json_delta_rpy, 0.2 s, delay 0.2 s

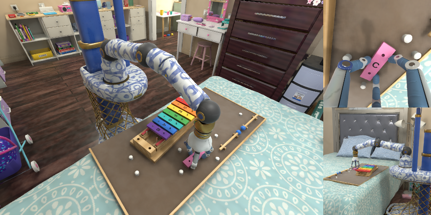R 704 -18 27, -1 0 -100, 100 -1 -1, 50, tips 0 -24 147, 28 20 147, -37 18 146. Base. Camera 872 -377 597, -56 53 -64, 68 73 1

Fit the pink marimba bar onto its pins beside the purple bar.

{"arm": {"position": {"x": 0.2, "y": 0.0, "z": 15.4}, "grip": 0.25}}
